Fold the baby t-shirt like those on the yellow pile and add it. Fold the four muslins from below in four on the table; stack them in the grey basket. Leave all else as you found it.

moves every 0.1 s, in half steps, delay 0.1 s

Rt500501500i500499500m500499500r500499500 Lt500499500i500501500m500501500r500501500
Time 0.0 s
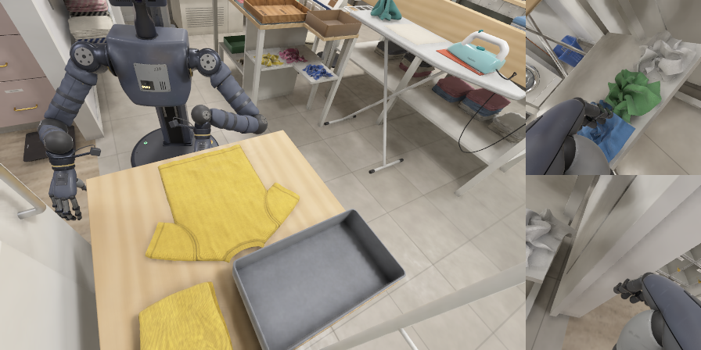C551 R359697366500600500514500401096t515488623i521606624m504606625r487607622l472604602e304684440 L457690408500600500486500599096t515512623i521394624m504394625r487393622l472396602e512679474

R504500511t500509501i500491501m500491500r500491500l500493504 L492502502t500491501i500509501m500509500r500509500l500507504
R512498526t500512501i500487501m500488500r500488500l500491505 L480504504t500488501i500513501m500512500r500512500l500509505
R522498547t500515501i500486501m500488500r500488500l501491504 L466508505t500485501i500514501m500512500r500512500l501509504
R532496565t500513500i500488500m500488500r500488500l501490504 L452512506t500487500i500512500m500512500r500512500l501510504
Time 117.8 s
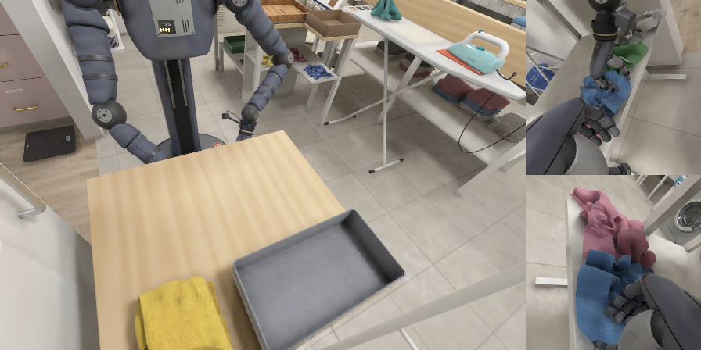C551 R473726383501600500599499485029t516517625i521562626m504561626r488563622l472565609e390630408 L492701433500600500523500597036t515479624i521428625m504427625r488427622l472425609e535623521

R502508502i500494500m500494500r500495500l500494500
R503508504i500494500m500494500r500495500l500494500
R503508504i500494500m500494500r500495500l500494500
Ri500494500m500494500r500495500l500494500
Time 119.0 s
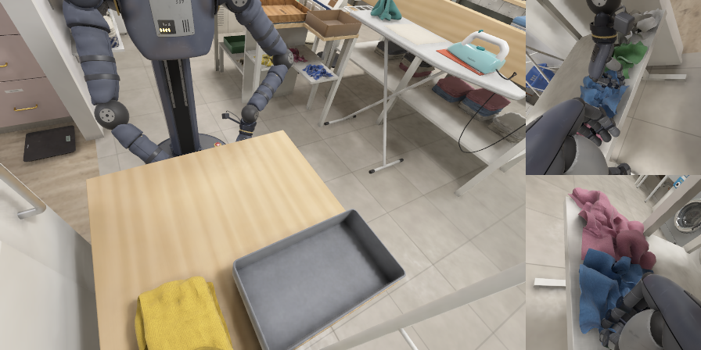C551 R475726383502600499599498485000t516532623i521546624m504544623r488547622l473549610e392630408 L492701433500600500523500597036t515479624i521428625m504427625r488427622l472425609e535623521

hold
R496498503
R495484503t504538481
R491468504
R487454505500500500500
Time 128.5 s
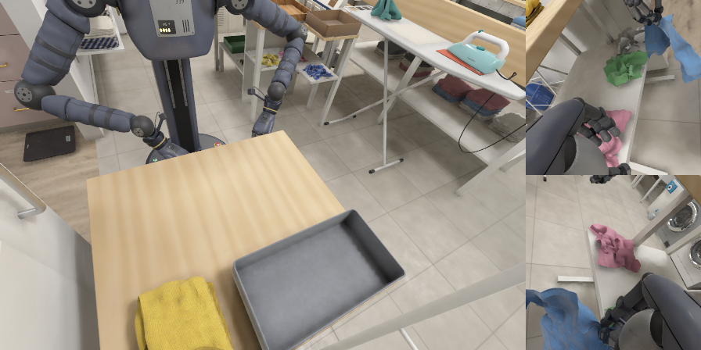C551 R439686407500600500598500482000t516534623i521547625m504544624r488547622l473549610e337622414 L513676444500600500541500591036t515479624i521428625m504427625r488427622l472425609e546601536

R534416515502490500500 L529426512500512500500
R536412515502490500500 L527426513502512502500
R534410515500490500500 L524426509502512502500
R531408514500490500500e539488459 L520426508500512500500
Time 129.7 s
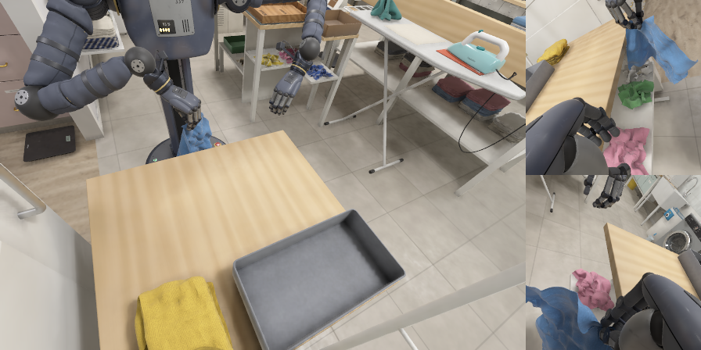C551 R454629409503600499600497491000t516534623i521547625m504544624r488547622l473549610e356613393 L527631445489599499552507585036t515479624i521428625m504427625r488427622l472425609e555557538

R522416457499512494500 L530446459498486521500
R521420455499512494500 L528450457498486521500
R521426455499512494500 L524456460500486520500
R520432457499514494500 L521464465500484520500
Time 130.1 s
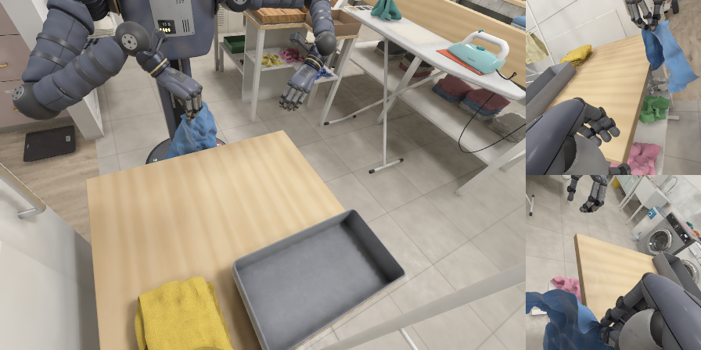C551 R459611399507600498598492483000t516534623i521547625m504544624r488547622l473549610e364606386 L533619436474596496541515590036t515479624i521428625m504427625r488427622l472425609e556565537

R519434455498518492500 L518468468498478519500
R517438454496522493500 L512470469497474517500
R514440450494524493500 L510472467499474516500
R511442447494524493500 L508476468500474518500
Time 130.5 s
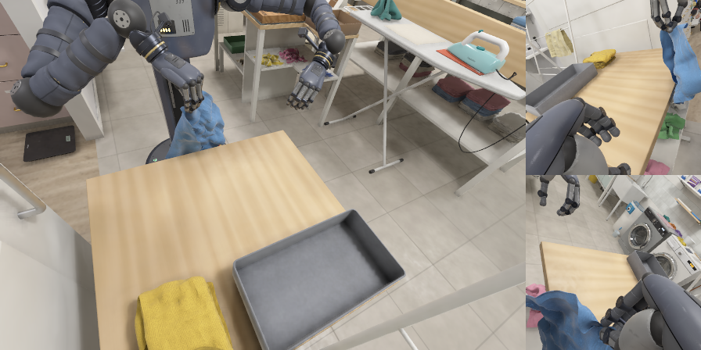C551 R463597389512599495594487469000t516534623i521547625m504544624r488547622l473549610e370599381 L536612429462592490524520595036t515479624i521428625m504427625r488427622l472425609e556571535

R511444443494524493500 L506478468498474519500
R511446443496522491500 L504478469498474519500
R509448443496522491500 L499478467498474519500
R509450443494522493500t504537481 L499480467497474517500
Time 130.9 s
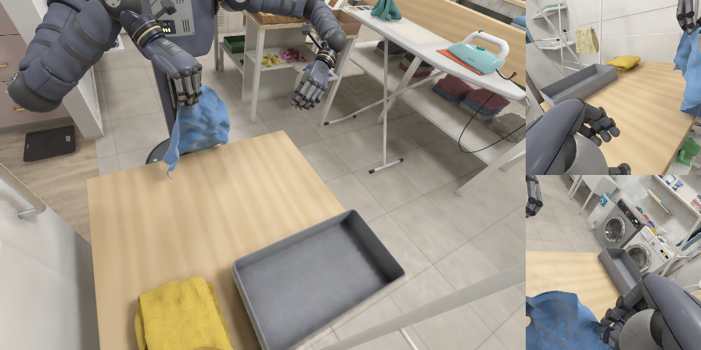C551 R466585377517598490587480454000t516534623i521547625m504544624r488547622l473549610e374592378 L537607421452585480502523597036t515479624i521428625m504427625r488427622l472425609e556573533

R509452443494524493500 L497482468497474517500
R509454443494524491500 L498482470500474518500
R507458445494522491500 L496482470500474518500
R508462449496522493500 L496480470497474517500
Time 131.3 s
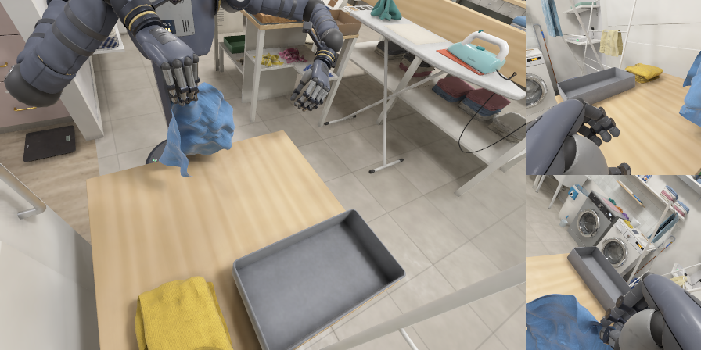C551 R468575364520596483576474441000t516535623i521547625m504544624r488547622l473549610e378586376 L536603414446578470480523595036t515479624i521428625m504427625r488427622l472425609e557576532

R508464451494524493500 L494482473498474519500
R509466455495522495500 L494482473500472518500
R510468457495520497500 L494482473500472518500
R508470460495522497500 L492480473498474519500
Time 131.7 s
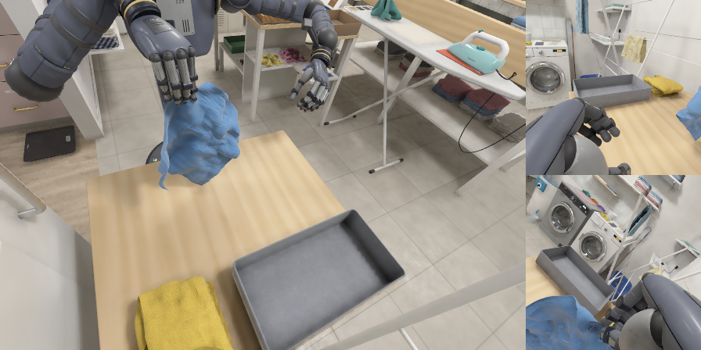C551 R470567354521595477564469430000t516535623i522547625m504544624r488547622l473549610e382581375 L535598408443571458459520589036t515479624i521428625m504427625r488427622l472425609e557577530

R508470460495522497500 L488480474498474519500
R508470462495520497500 L488480472500474518500
R508472462496520499500 L486480472500474518500
R508474462496520499500 L486480470498472519500
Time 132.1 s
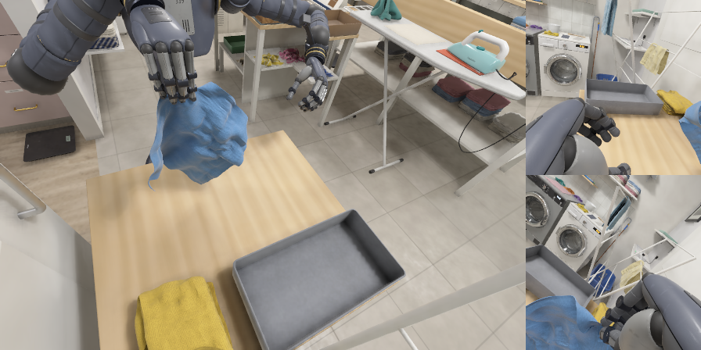C551 R471561345518594471552466422000t516535623i522548625m504544624r488547622l473549610e387576374 L533594401443562446441514579036t515479624i521428625m504427625r488427622l472425609e558580526

R509476463495520497500 L484480471498472519500
R507478466495520497500 L484482473498474519500
R507478466495520497500 L480482473500474518500
R507480466496520499500 L480482471500474518500
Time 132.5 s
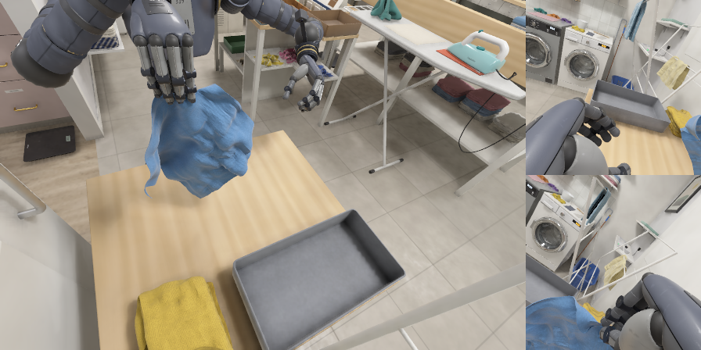C551 R473556337515593466539463416000t516535623i522548625m504544624r488547622l473549610e392571374 L530590395447554435425505566036t515479624i521428625m504427625r488427622l472425609e557589518

R506482468496520499500 L478482472497474517500
R506486470497520496500 L478484474497474517500
R505488476498516498500 L479486480499480515500
R503492485498512498500 L485490485500486510500
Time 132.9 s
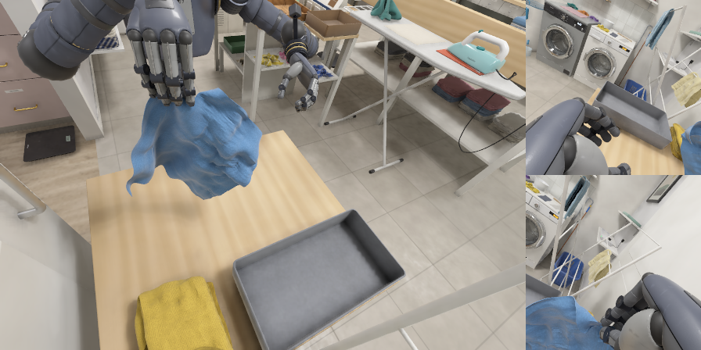C551 R475552330511592462526460412000t516535623i522548625m504544624r488547622l473549610e397567375 L525585389454546424414496550036t515479624i521428625m504427625r488427622l472425609e554599505

R501496494
L498498498
L500500500500500500500
hold
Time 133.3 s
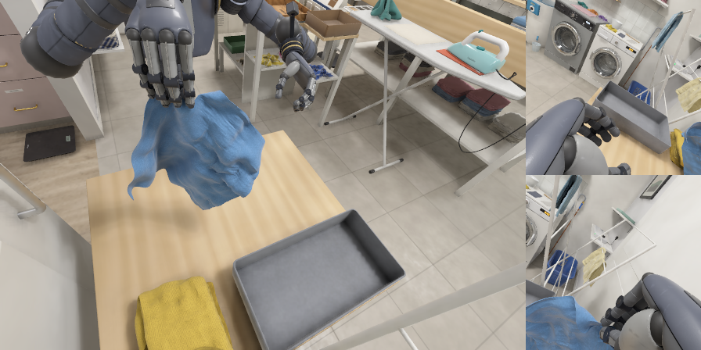C551 R475552329510591461523460411000t516535623i522548625m504544624r488547622l473549610e399565375 L524584387456545422412493546036t515479624i521428625m504427625r488427622l472425609e552602500

hold
hold
hold
hold
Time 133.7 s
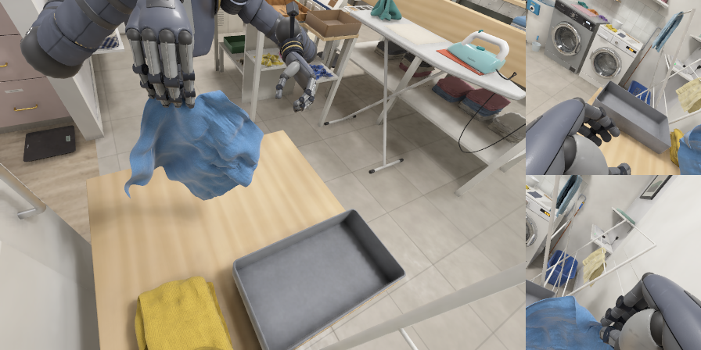C551 R475552329510591461523459411000t516535623i522548625m504544624r488547622l473549610e399565375 L524585387456545422412493546036t515479624i521428625m504427625r488427622l472425609e552602500

hold
hold
hold
hold
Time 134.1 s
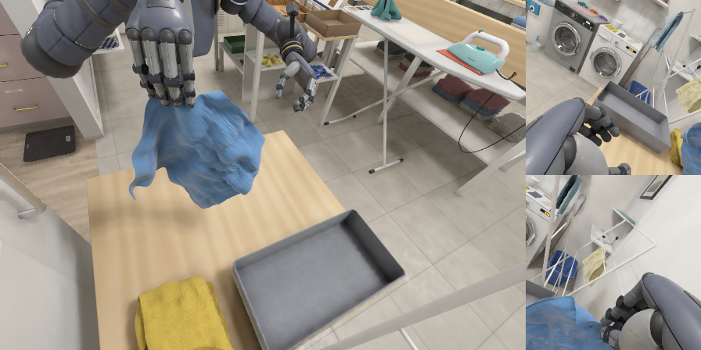C551 R475552329510591461523459411000t516535623i522548625m504544624r488547622l473549610e399565375 L524585387455545422412493546036t515479624i521428625m504427625r488427622l472425609e552602500

hold
hold
hold
hold
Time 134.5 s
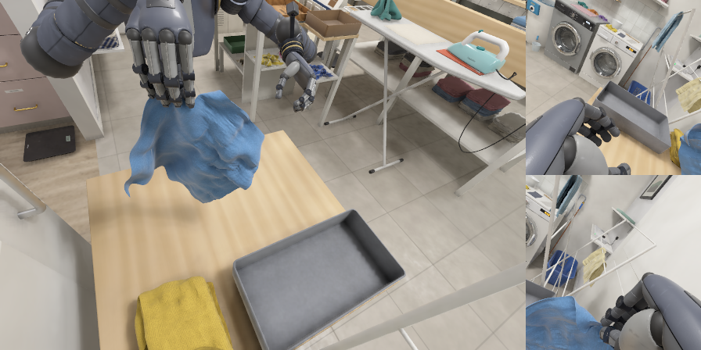C551 R475552329510591461523459411000t516535623i522548625m504544624r488547622l473549610e399565375 L524585387455545422412493546036t515479624i521428625m504427625r488427622l472425609e552602500

hold
hold
hold
hold
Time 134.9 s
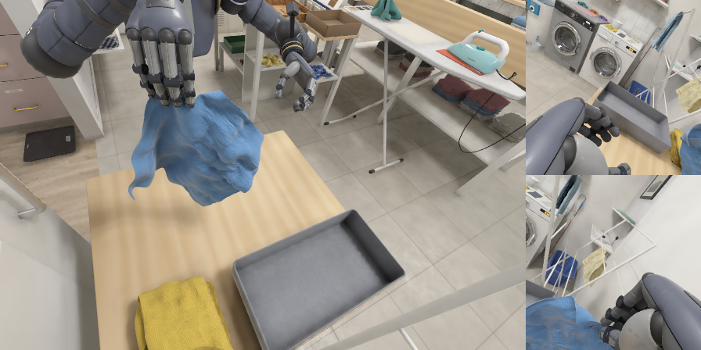C551 R475552329510591461523459411000t516535623i522548625m504544624r488547622l473549610e399565375 L524585387456545422412493546036t515479624i521428625m504427625r488427622l472425609e552602500

hold
hold
hold
hold
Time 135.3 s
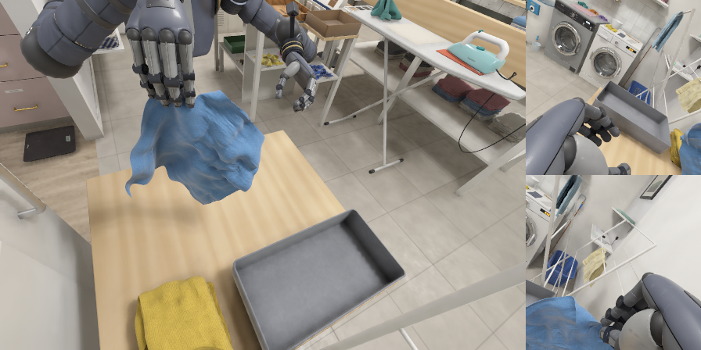C551 R475552329510591461523459411000t516535623i522548625m504544624r488547622l473549610e399565375 L524585387456545422412493546036t515479624i521428625m504427625r488427622l472425609e552602500

hold
L491494498501494504500
L482486491502488508500
L472480483502482512500
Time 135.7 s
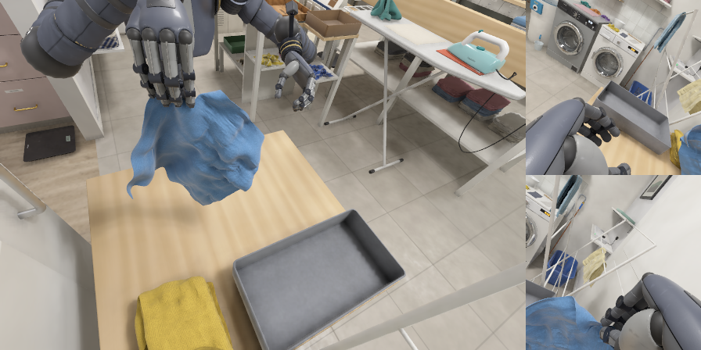C551 R475552329510591461523459412000t516535623i522548625m504544624r488547622l473549610e399565375 L523584387457544421411491544036t515479624i521428625m504427625r488427622l472425609e552602499

L467478478503476514500
L466480472505474515500
L469482470505474515500e468498406
Re496494499 L471486467503472516500e465494411
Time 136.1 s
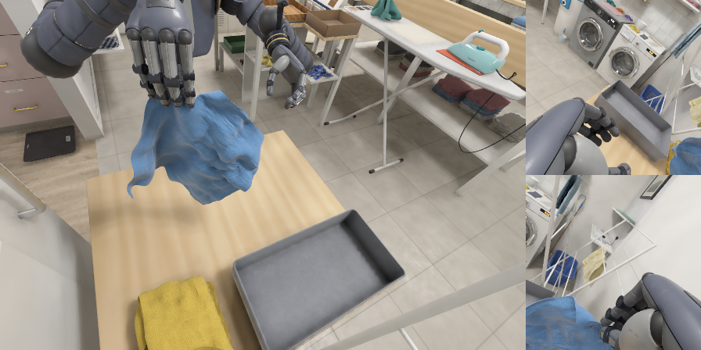C551 R475552329510591461523459411000t516535623i522548625m504544624r488547622l473549610e399565375 L517579381466542416406480528036t515479624i521428625m504427625r488427622l472425609e547605482

L472490465503472516500e460492416
L473492461503474516500
L475494458505474515500
L477496458505474515500
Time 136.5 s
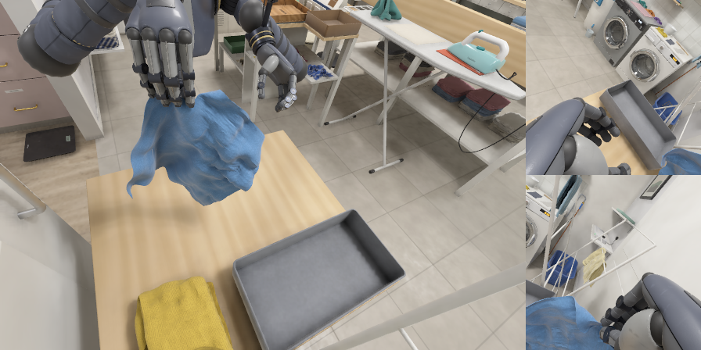C551 R475552329510591461523459412000t516535623i522548625m504544624r488547622l473549610e398564375 L512577374477541412405470510036t515479624i521428625m504427625r488427622l472425609e539604464

L477496456503474516500
L478496453503474516500
L480500453503474516500
L485508448502482512500
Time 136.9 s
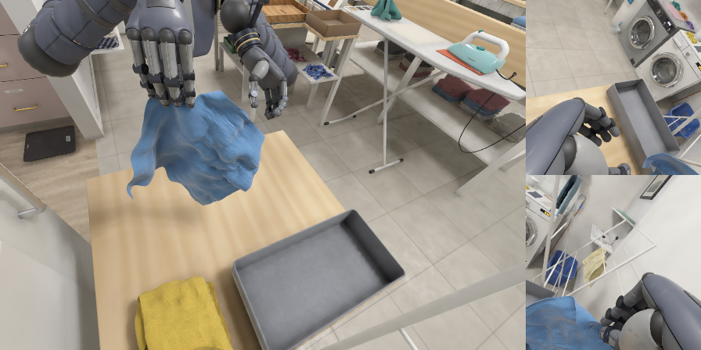C551 R475552329510591461523459412000t516535623i522548625m504544624r488547622l473549610e398565375 L508577363491542410410457489036t515479624i521428625m504427625r488427622l472425609e528601449

L488516443501490506500e469486470
L496518450500496502500e482488481
L499518464
L500510482
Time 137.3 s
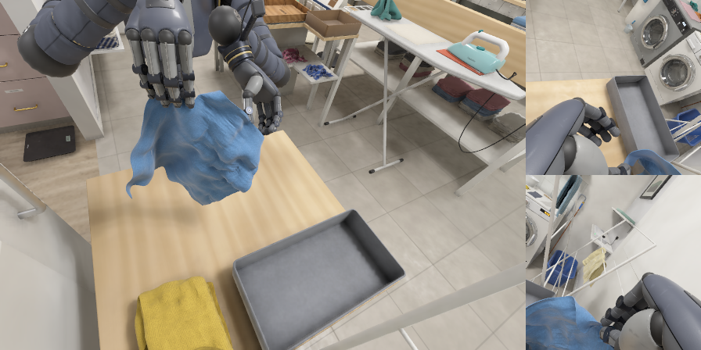C551 R475552329510591461523459411000t516535623i522548625m504544624r488547622l473549610e398565375 L506580352496543410413454482036t515479624i521428625m504427625r488427622l472425609e520598442

L499504496500500500500
hold
hold
L500500500
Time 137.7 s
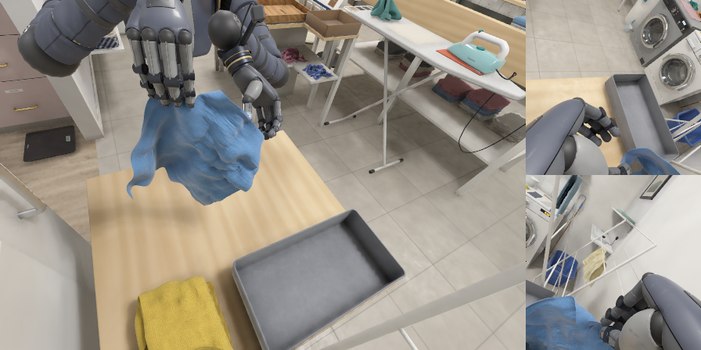C551 R475552329510591461523459412000t516535623i522548625m504544624r488547622l473549610e398565375 L506581351496543410413454482036t515479624i521428625m504427625r488427622l472425609e519598442

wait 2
L500500500
L501502496
L500504490
L498508482
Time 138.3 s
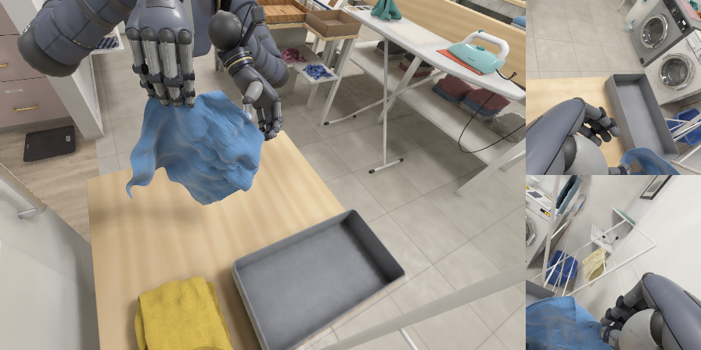C551 R475552329510591461523459411000t516535623i522548625m504544624r488547622l473549610e398565375 L506581350496543410413454482036t515479624i521428625m504427625r488427622l472425609e519598441

L497510476
L497512474
L499512476
L500508482
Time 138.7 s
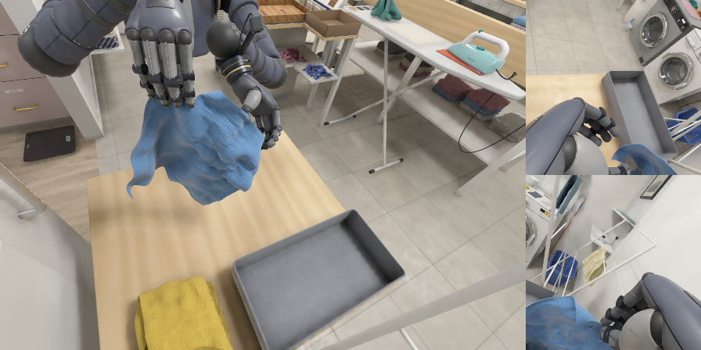C551 R475552329510591461523459411000t516535623i522548625m504544624r488547622l473549610e398565375 L506584345496543410413454482036t515479624i521428625m504427625r488427622l472425609e517597440

L500506488
hold
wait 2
Lt500496500i500504500m500505500r500505500l500505500
hold
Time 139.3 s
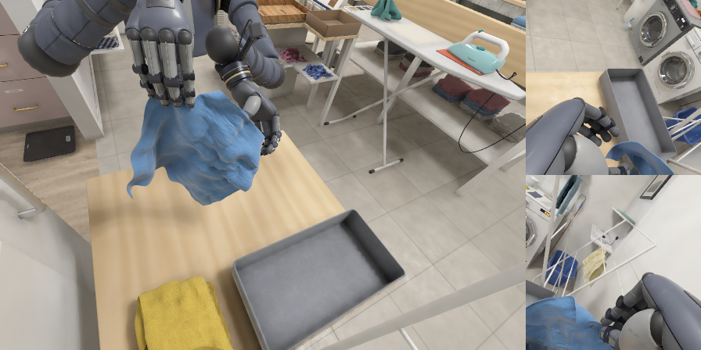C551 R475552329510591461523459411000t516535623i522548625m504544624r488547622l473549610e398565375 L506585343496543410413454482036t515479624i521428625m504427625r488427622l472425609e516597439

Lt500496500i500504500m500505500r500506500l500505500
Lt500496500i500504500m500505500r500506500l500505500
Li500504500m500505500r500506500l500505500
Lt500497500i500505500m500505500r500506500l500505500
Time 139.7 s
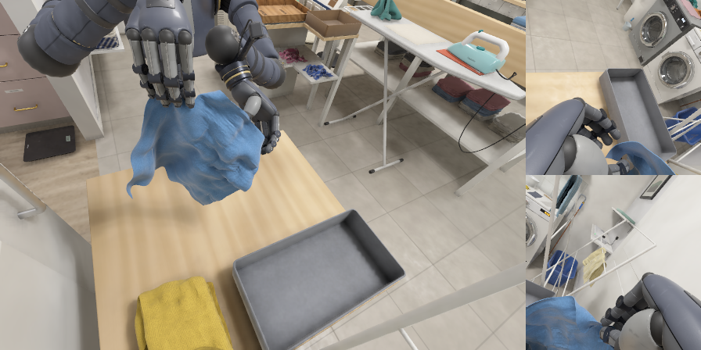C551 R475552329510591461523459411000t516535623i522548625m504544624r488547622l473549610e398565375 L506585343496543410413454482027t515475624i521433625m504433625r488433622l472431609e516597439

Lt500496500i501505500m500505500r500506500l500505500
Lt500496500i501505500m500505500r500506500l500505500
Lt500496500i500505500m500505500r500506500l500505500
Lt500496500i500505500m500505500r500506500l501505500
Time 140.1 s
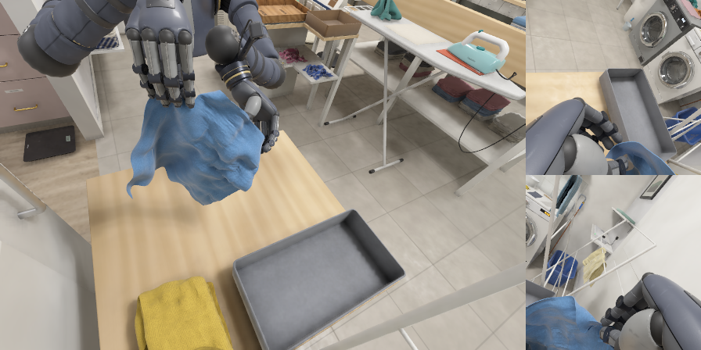C551 R475552329510591461523459411000t516535623i522548625m504544624r488547622l473549610e398565375 L506585343496543410413454482015t515470624i521439625m504440625r488442622l472438609e516597439

Lt500496500i500505500m500505500r500506500l501505500
Lt500496500i500505500m500505500l500505500
Lt500496500i500505500m500505500l500504500
Lt500496500i500504500m500503500
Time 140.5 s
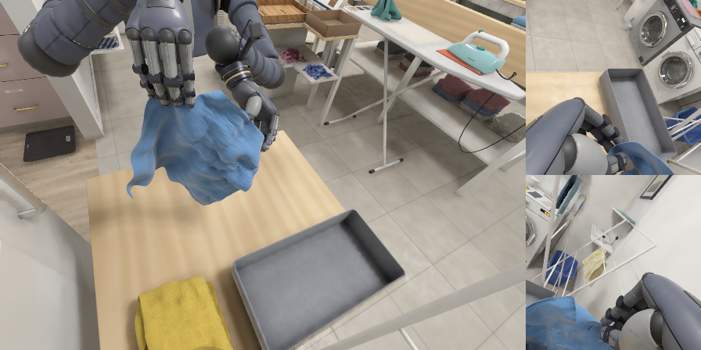C551 R475552329510591461523459411000t516535623i522548625m504544624r488547622l473549610e398565375 L506585343496543410413454482004t515465624i521445626m504447625r488449622l472444609e516597439

Lt500495500
Lt499495500i500505499m500504500r500504500l500505500
Lt499495500
Lt500493500
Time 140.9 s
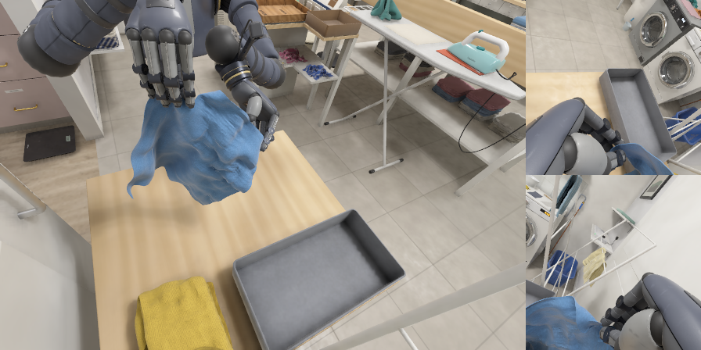C551 R475552329510591461523459411000t516535623i522548625m504544624r488547622l473549610e398565375 L506585343496543410413454482000t515462625i522448626m504450626r488450622l472448609e516597439

Lt501490497i499506498m500503498
Lt503474489i498514494m501508495
Lt505461478i497523489m501513492
Lt506457474i496524487m502514492
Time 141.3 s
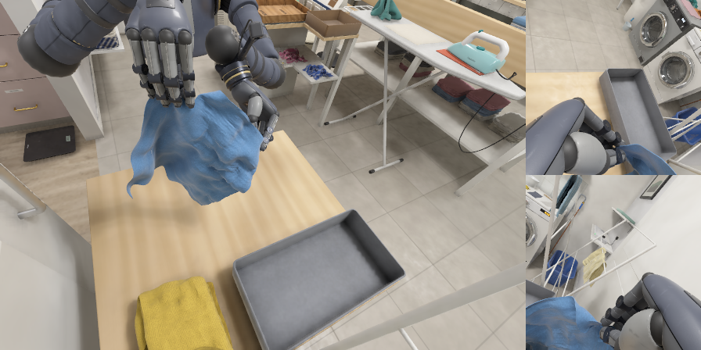C551 R475552329510591461523459411000t516535623i522548625m504544624r488547622l473549610e398565375 L506585343496543410413454482000t515460625i522450626m504451626r488453622l472451609e516597439

Lt506459475
R500500500 L500498500500502498500
R500504500502498500500 L502498502503506495500i497525487
R500508500504496497500 L505496503504514491500t506462477
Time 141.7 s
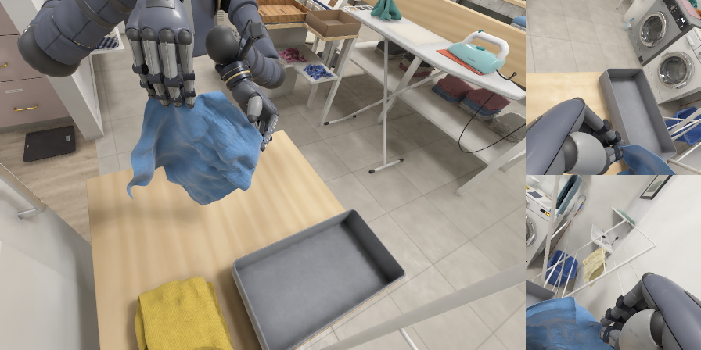C551 R475552329510591461523459412000t516535623i522548625m504544624r488547622l473549610e398565375 L506585343496543410413454482000t514455624i521449626m502453625r488453622l472451609e516597439

R498510500505494495500 L507494505505520487500m503511494
R498512502507492494500 L509494506507524484500e534490515
R500512502509492494500 L511494506509524484500
R500514502509494494500 L509494506509524484500
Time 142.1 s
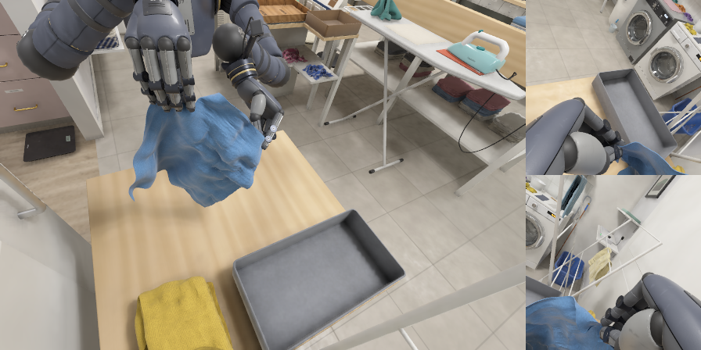C551 R475554329514592465526462411000t516535623i522548625m504544624r488547622l473549610e397567375 L507584344488548413407463492000t514454623i522449626m503453625r488453622l472451609e521596442

R500514500507494494500 L509494506507524482500m502512493
R498514500507492494500 L509492504507526482500
R498514500507492494500 L509492504507526484500
R498514500507492494500 L509492506507524484500
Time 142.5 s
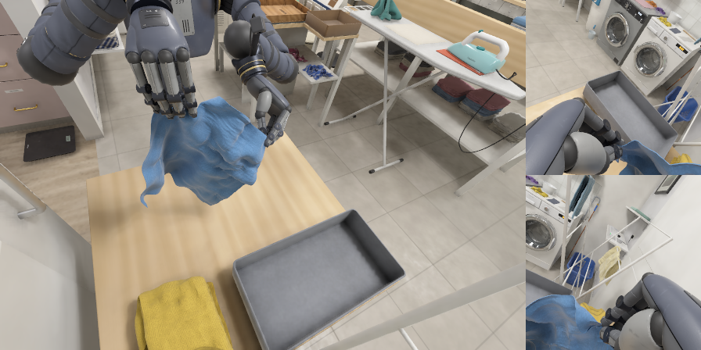C551 R475557329519594470528466410000t516535623i522548625m504544624r488547622l473549610e395570374 L508583345480554418404474506000t514454623i522448626m504453626r488453622l472451609e527594445

R500514502509492494500 L509494506509524482500
R500514502509492494500 L509494506509524482500
R500514500507494494500 L507492505507524484500
R498514500507494494500 L509494504507524484500e525478513
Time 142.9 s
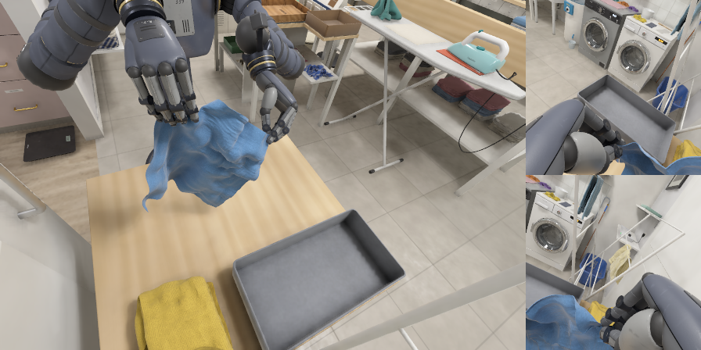C551 R475560330525594478533470410000t516535623i522548625m504544624r488547622l473549610e393573374 L510582346472562427404486524000t514454623i522448626m504452626r488453622l472451609e532592448

R498514500509492494500 L507494505509526482500e523478512
R498514500507492494500 L509494504509526482500
R500514500507492494500 L509494504507524484500
R500514502507492494500 L509492504507524484500
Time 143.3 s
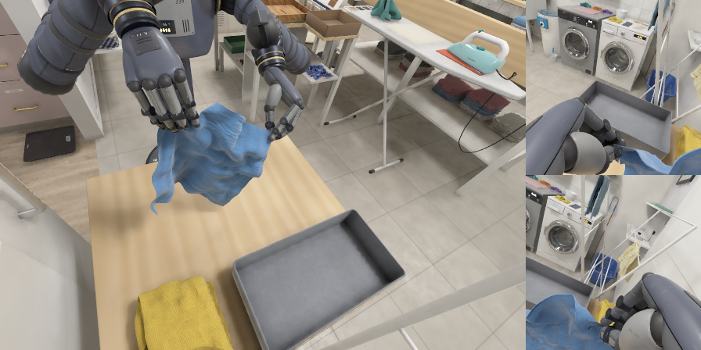C551 R475563330530594485537474411000t516535623i522548625m504544624r488547622l473549610e391576374 L512581348468570436409496541000t514453623i522448626m504452626r488453622l472451609e536588450

R500514502509494494500 L507492505507524482500
R498514502509494494500 L507492505507526482500
R498514500507492494500 L507494505509526482500
R500514500507492494500 L507494505509524482500
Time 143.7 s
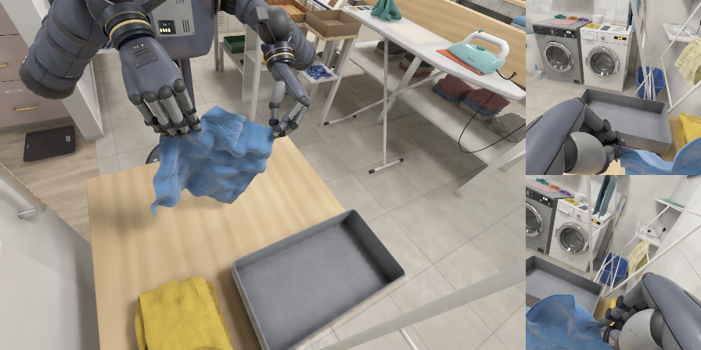C551 R475566331535593492540478411000t516535623i522548625m504544624r488547622l473549610e390579375 L513580349467577446418504557000t514453623i522448626m504452626r488453622l472451609e540585452

R500514500507492496500 L507494505509524484500
R500516500507492496500 L507494505507524484500t507465478
R500514500507494494500 L507492505507526482500
R498514500509494494500 L507494505509526482500
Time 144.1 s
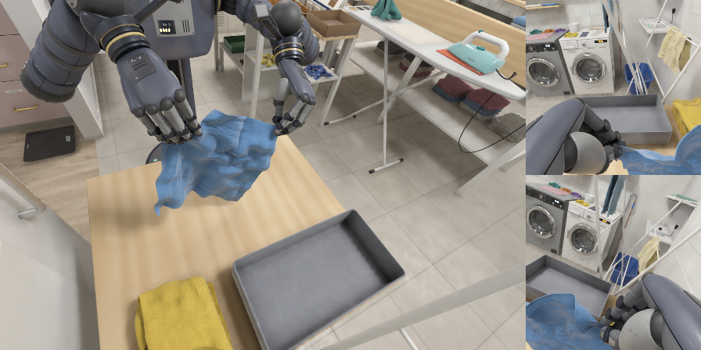C551 R476570331538592500545481413000t516535623i522548625m504544624r488547622l473549610e389582375 L515579350468584457431510571000t514453623i522448626m504451626r488453622l472451609e542581453

R498514500509492494500 L505494505509524482500
R500516500507492494500 L505494505507524484500e506478501
R500514500507492494500 L505494505507524484500
R500514502507492494500 L507492505507524482500
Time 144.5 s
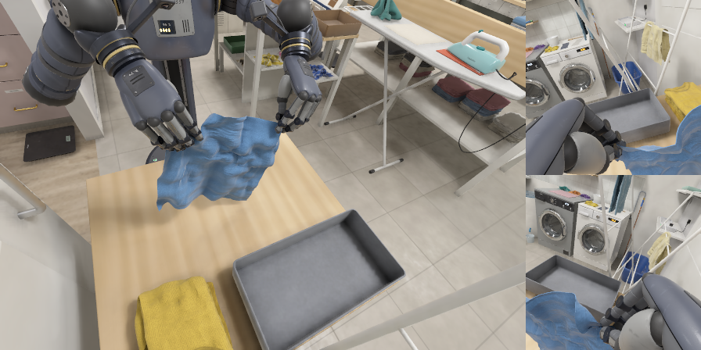C551 R476573331542591507549484414000t516535623i522548625m504544624r488547622l473549610e388585376 L516578351472591468447513583000t514453623i522448626m504451626r488453622l472451609e543577454

R500514502507494494500 L505494505509524482500
R500514500507494494500 L505494505507522484500
R498510500505496497500 L503496504506518489500
R498506500504496497500 L502498502503512493500
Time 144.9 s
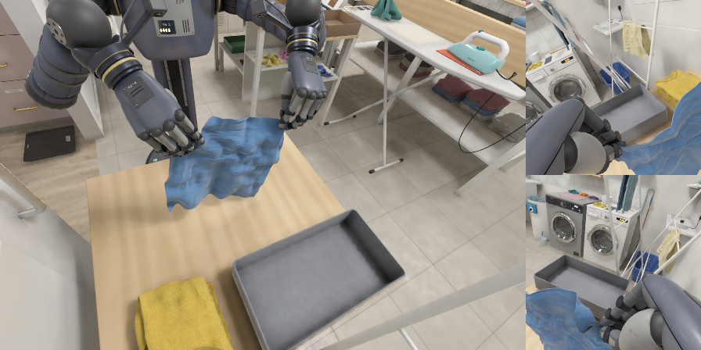C551 R476576331545588514553487416000t516535623i522548625m504544624r488547622l473549610e387587377 L518577353479595477463514592000t514453623i522449626m504451626r488453622l472451609e543573453

hold
hold
R500500502
hold
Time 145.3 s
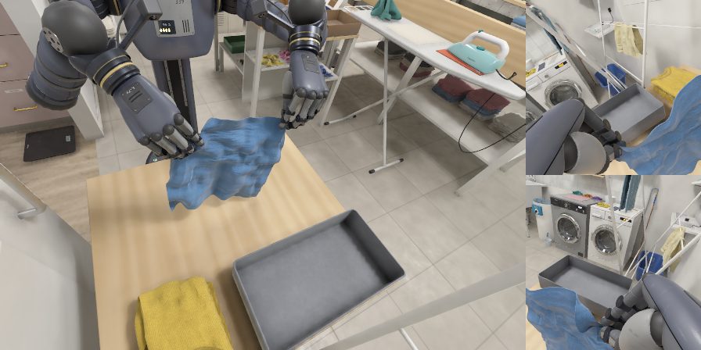C551 R475577331546587516554487417000t516535623i522548625m504544624r488547622l473549610e387588377 L518577353481596480469514594000t514453623i522449626m504451626r488453622l472451609e543572453

hold
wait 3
R500496500500500502500 L503496504
R498492498498500502500 L507492505
R493488497497500505500 L511488506
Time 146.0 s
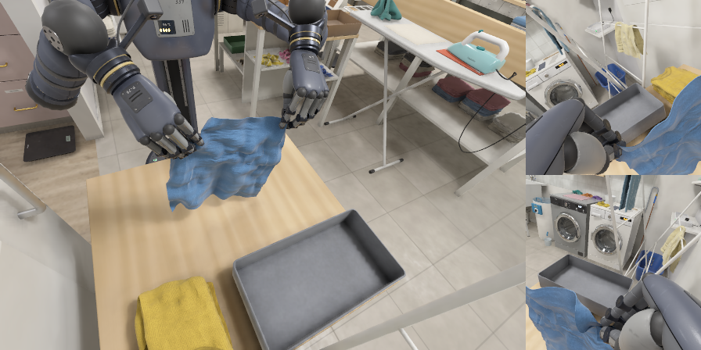C551 R476576331545588516554488417000t516535623i522548625m504544624r488547622l473549610e387588377 L519576353481596480469514594000t514453623i522449626m504451626r488453622l472451609e543572453

R491484496497500505500 L514486507
R491482496497500505500 L516484509
R491484496497500505500 L516484509
R491488496497500505500 L514488507
